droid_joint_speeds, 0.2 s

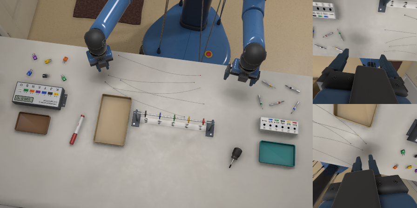R joints 11 24 71 1 -92 -44, 583 -306 898, 4 1 -100, 55 -83 2, 24. L joints 5 16 96 0 -113 -5, 523 254 974, 0 0 -100, 0 -100 0, 94. Torso joints 783. Camera 1125 58 2278, -30 -7 -95, -26 97 1

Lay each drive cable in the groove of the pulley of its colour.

[-0.01, 0.20, -0.80, 0.05, 0.68, -1.51, 0.87, 0.44, 0.16, -0.24, 0.00, 0.08, -0.45, 0.00, 0.000]
